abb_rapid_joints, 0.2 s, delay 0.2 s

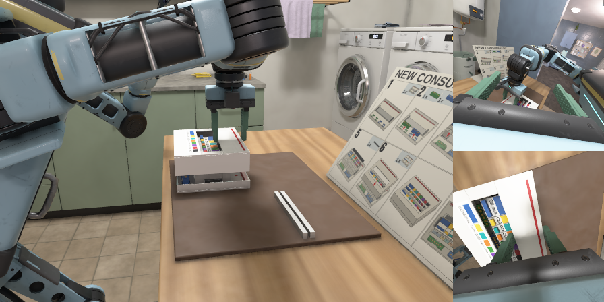R joints 132 16 -102 96 -76 81 1, 475 -22 105, 0 0 -100, 97 -23 0, 58. L joints 67 26 5 134 -83 78 -1, 402 131 342, 25 -97 -7, -96 -25 7, 110. Torso joints 397. Base. Camera 182 -755 344, 34 88 -33, 93 -36 -1
T_ROB_R: MoveAbsJ [132.2,15.7,-101.9,96.4,-76.5,81.0,1.1], vmax, fine, tool0;
T_ROB_R: g_MoveTo 57.5;
T_ROB_L: MoveAbsJ [66.6,25.6,4.5,134.1,-83.4,77.8,-0.5], vmax, fine, tool0;
T_ROB_L: g_MoveTo 110.0;
Set_torso [396.7];
Set_base [0.0,0.0,0.0];

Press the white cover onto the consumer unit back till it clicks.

T_ROB_R: MoveAbsJ [131.3,15.7,-102.5,96.3,-77.5,80.2,1.6], vmax, fine, tool0;
T_ROB_R: g_MoveTo 48.5;
Set_base [0.2,-0.1,0.0];
